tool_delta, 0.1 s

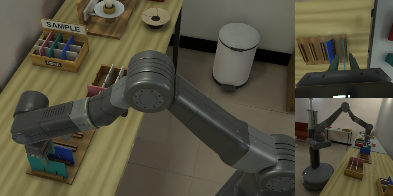R -294 999 654, 0 100 0, -25 0 -97, 31. Base. Camera 1119, 0 75 67, 100 -1 0

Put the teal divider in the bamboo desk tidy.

R494500522500500501500 B500500500
